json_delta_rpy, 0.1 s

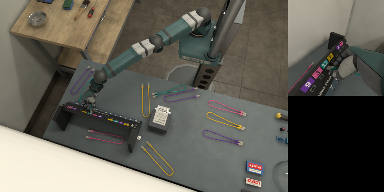R 552 685 982, -24 50 -83, 97 17 -17, 11, tips 15 28 124, 15 65 125, 7 43 69. Base. Camera 78 934 2090, 16 -35 -93, -95 -30 -5

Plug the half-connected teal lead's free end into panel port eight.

{"arm": {"position": {"x": 0.5, "y": 0.2, "z": -0.2}, "rotation": {"roll": 0.2, "pitch": -0.1, "yaw": -0.3}, "grip": 0.10}}
